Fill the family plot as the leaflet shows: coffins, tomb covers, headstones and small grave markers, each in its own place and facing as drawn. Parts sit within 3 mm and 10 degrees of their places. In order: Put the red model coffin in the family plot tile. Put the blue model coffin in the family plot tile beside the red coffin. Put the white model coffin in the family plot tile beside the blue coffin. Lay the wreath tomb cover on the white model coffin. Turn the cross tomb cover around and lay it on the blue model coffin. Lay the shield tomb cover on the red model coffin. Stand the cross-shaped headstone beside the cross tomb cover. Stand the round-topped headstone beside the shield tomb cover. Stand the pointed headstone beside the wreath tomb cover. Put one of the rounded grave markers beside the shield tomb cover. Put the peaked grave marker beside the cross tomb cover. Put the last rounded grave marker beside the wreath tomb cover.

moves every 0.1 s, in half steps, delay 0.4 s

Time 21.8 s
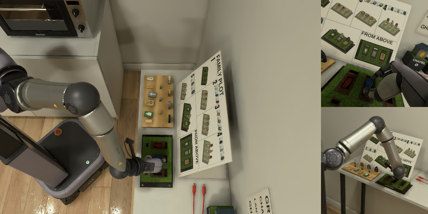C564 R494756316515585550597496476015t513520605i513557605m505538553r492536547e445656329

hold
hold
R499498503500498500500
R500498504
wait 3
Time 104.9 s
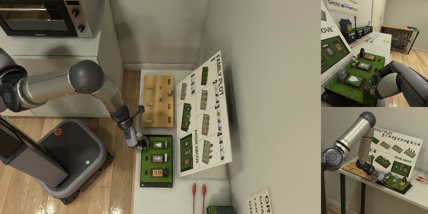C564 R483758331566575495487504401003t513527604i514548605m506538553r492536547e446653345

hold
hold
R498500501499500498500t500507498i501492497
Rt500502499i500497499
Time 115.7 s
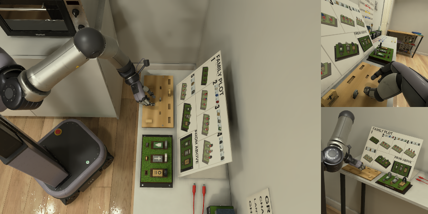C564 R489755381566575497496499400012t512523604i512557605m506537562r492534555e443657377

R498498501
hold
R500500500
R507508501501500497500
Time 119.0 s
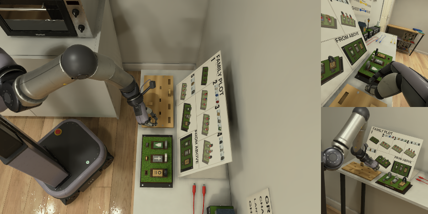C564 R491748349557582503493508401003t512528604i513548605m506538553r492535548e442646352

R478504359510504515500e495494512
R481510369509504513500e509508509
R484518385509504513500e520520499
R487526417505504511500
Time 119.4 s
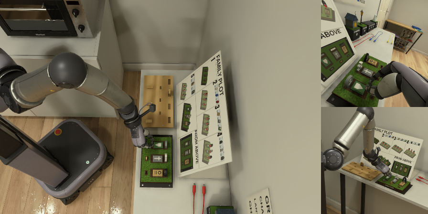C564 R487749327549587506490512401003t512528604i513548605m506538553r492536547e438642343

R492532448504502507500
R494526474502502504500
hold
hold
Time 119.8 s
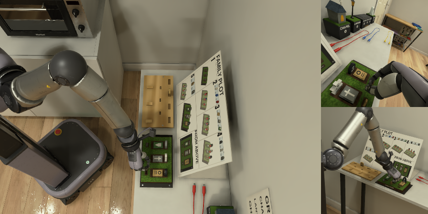C564 R484751307542590509486517402003t512528604i513548605m506538553r492536547e438642344

hold
hold
hold
Rt502512496i502490497
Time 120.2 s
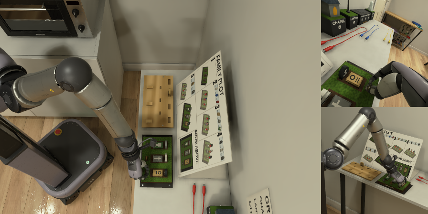C564 R483755302540591510485517403003t512528604i513548605m506538553r492536547e441645342

R498502501500502500500
R496510502502508499500
R498514501502510499500
R502512499
R501506497498504496500
R498502496493500490500
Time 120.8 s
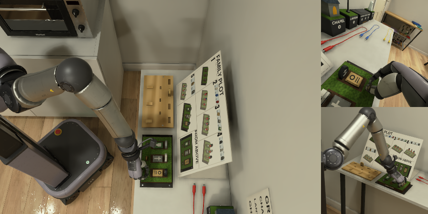C564 R483755302540591510485517403003t513528604i514549606m506538553r492536547e441645341

R493502499488496481500
R492502502486496476500e493508450
R493504504486496473500e498512461
R494504505486496471500e503518471
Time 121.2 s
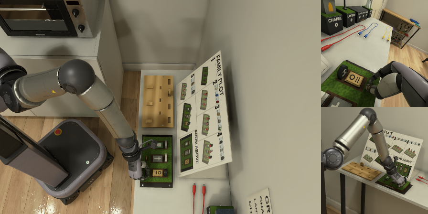C564 R484757302541591509481518404002t513528604i514549606m506538553r492536547e442647341

R494504505486496471500
R492504506484496472500
R492504506484498472500
R492504506484498472500
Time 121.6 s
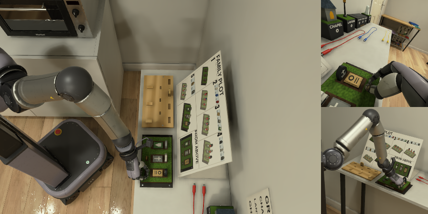C564 R483757302550587504484514402003t514528604i514549606m506538553r492536547e441648335

R493504508486500478500
R496502504492500484500
hold
hold
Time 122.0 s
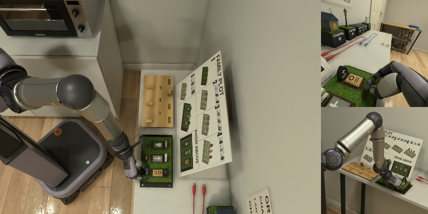C564 R482758302561579498487507401003t514528604i514549606m506538553r492536547e442651331

hold
hold
R498500501499500498500t501508498i501491497
R498500501498500496500t500503499i500497499
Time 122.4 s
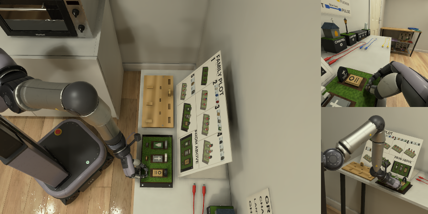C564 R482758303569572494488503401003t513528604i514549606m506538553r492536547e444655329

Rt500499500i500501500
Rt500498500i500502500
Rt500497500i500503500
R498498501t500496500i500504500
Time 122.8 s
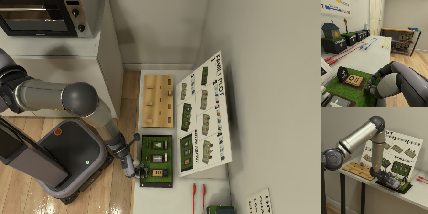C564 R482758303569572494488503401003t513528604i514549606m506538553r492536547e444655329

R493490504501500502500t500496500i499506500m500499504r500499504
R484480508500500504500t500498500m500498506e497478526
R471466522m500499506r500499505e494462546
R458454537m499500505r500499504e486452552
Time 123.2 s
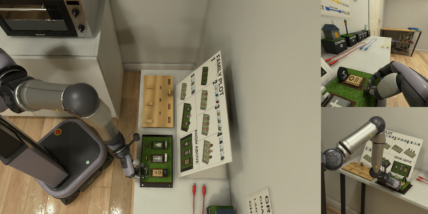C564 R482759303570571493488503401006t513526604i514551606m506538553r492536547e444656329

R449444555m499500502r500499504e476444550
R448440565m500500502e471442562
R452444565m500500502e473446570
R459456557e474456565
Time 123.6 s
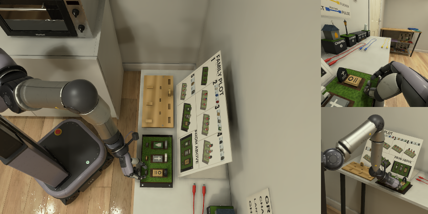C564 R480756304569572494488503401012t513522604i513557606m506536558r492535551e443653331

R472470539
hold
hold
hold
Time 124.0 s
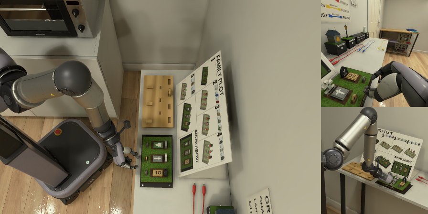C564 R473748312569572494488503401012t513522604i513557606m505536561r492534555e440644340

hold
hold
hold
hold
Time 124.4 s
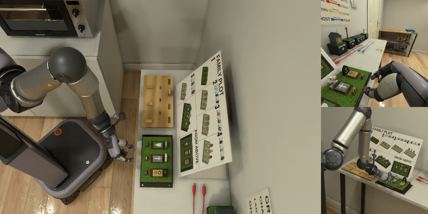C564 R469744317569572493488503401012t513522604i513557606m505536562r492534555e437641346

hold
hold
hold
hold
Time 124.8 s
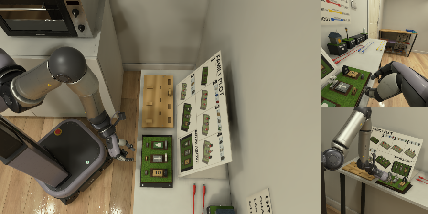C564 R469744317569572493488503401012t513522604i513557606m505536562r492534555e437641346

hold
hold
hold
hold
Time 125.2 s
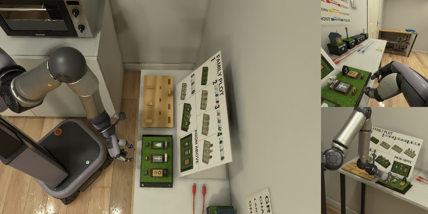C564 R469744317569572493488503401012t513522604i513557606m505536562r492534555e437641346

done
